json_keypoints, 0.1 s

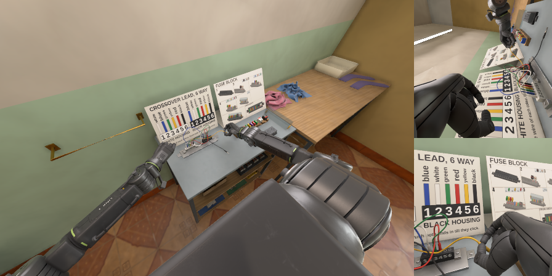R 514 -435 95, 48 43 -77, 79 -60 15, 0, tips 15 34 90, 16 45 91, 5 38 53, -8 35 47, -18 36 43. L 525 -107 173, 72 -29 -63, -9 86 -50, 6, tips 15 -26 90, 15 -53 92, 5 -37 62, -8 -34 56, -18 -33 49. Base. Head -34 50. Camera 117 -45 699, 53 -36 -77, -56 -83 0
{"right": {"points": [456.7, -487.1, 187.3, 506.0, -429.3, 93.8, 521.8, -441.3, 96.9], "thumb": [15.0, 33.7, 90.0], "index": [15.7, 45.4, 91.5], "middle": [5.4, 38.3, 53.2], "ring": [-8.2, 35.5, 47.5], "little": [-18.5, 35.5, 43.0]}, "left": {"points": [438.6, -72.2, 248.3, 523.8, -95.5, 166.1, 526.2, -118.2, 179.1], "thumb": [14.6, -26.1, 90.3], "index": [14.9, -53.1, 91.8], "middle": [5.2, -36.7, 62.1], "ring": [-8.2, -33.9, 55.6], "little": [-18.2, -33.4, 49.4]}, "base": [0.0, 0.0, 0.000], "head": [-0.594, 0.873]}

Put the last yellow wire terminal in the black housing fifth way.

{"right": {"points": [440.6, -487.5, 170.4, 513.0, -420.9, 100.9, 526.2, -436.3, 103.0], "thumb": [18.2, 54.5, 73.8], "index": [20.7, 25.8, 75.4], "middle": [5.4, 38.3, 53.1], "ring": [-8.2, 35.6, 47.3], "little": [-18.2, 35.6, 43.0]}, "left": {"points": [438.2, -72.4, 248.3, 523.5, -95.4, 166.0, 525.9, -118.6, 179.3], "thumb": [14.7, -26.1, 90.7], "index": [14.8, -52.6, 91.9], "middle": [5.2, -36.8, 62.3], "ring": [-8.2, -34.2, 55.6], "little": [-17.6, -33.5, 48.7]}, "base": [0.0, 0.1, 0.000], "head": [-0.592, 0.873]}
